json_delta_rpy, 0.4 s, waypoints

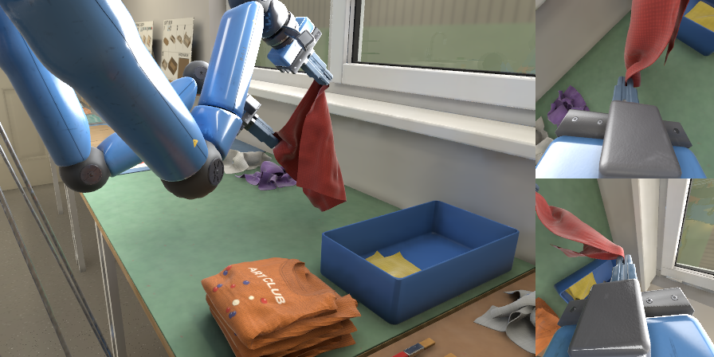R 613 2 1131, 77 0 -64, 64 0 77, 2. L 581 140 974, 62 -43 -65, -74 -59 -32, 2. Base. Camera 41 -688 1209, 51 80 -32, 84 -54 0

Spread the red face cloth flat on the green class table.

{"right": {"position": {"x": -0.1, "y": -4.8, "z": -12.8}, "rotation": {"roll": 0.3, "pitch": 1.5, "yaw": 0.0}, "grip": 0.03}, "left": {"position": {"x": 6.5, "y": 25.8, "z": 18.9}, "rotation": {"roll": 11.6, "pitch": -2.5, "yaw": -3.0}, "grip": 0.00}, "base": {"forward": -0.1, "left": 0.0, "turn_left": 0.0}}
